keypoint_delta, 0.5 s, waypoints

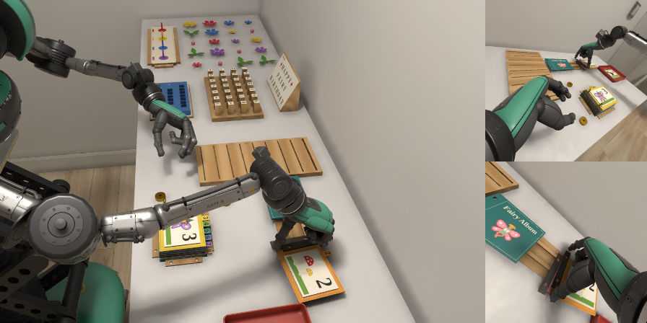R 138 687 610, -7 100 -2, 96 8 28, 72, tips 15 -12 123, 15 105 123, 6 44 75, -10 41 66, -22 39 59. L -156 638 840, -3 57 -82, -100 -1 3, 33, tips 15 -23 124, 24 -71 126, 7 -71 125, -10 -41 66, -22 -39 60. Base. Camera 719, 1 62 78, 100 -2 0

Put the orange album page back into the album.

R478503493506504503515496505t500501500i500501500m500500500r500500500l500500500 L500500500504500500495500500t500500500i500500500m500500500r500500499l500500500 B500500500
